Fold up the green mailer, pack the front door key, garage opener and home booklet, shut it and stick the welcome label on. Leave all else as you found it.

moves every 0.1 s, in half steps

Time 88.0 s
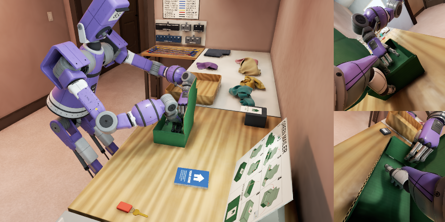C528 R506671510490597478542524588000t564596580i523580605m505583611r487579606e436630474 L524662546506599490531508595020t515472625i521436626m504437625r487437621e483617627

L502534499515500495500t501484496i500508498m500504499r500505500
L504526503508502498500t503471489i499516494m500508497
R500486500m499510504 L503518505503504501500t504461482i499522491m500512495
R501438502 L503514505500506500500t504464483r501506498
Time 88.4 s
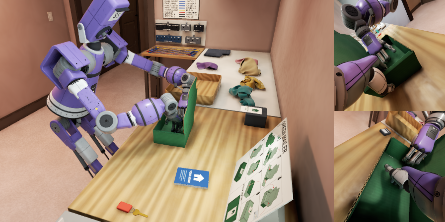C528 R506668510490597478542525587000t564596580i523580605m504591614r487579606e436630474 L524665547507600495533503594008t515463622i521439625m504440624r487441622e484617626

R501398506m500504501 L503512501t504468485m501509496r501507498
R498384514m500494497 Lt504475489i499520492m501510496r501508497
R493412541m501492497 L500508500
R489442580m500493497
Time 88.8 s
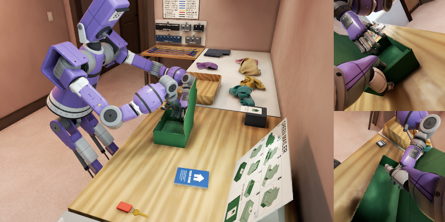C528 R505648516489597477542525587000t564596580i523580605m505586612r487579606e442624474 L525665547508600494534503594005t516461622i524441625m504441624r488443621e484617626

R485468609e536480529
R481476619501502502500e541460516
R483498601e533464513
R487530579e516494524
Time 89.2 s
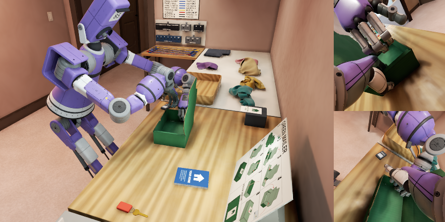C528 R501645538489596476543526587000t564596580i523580605m504584611r487579606e449618479 L525665547508600494534503594005t516461622i524441625m504441624r488443621e484617626

R493540550
R497524521
hold
hold
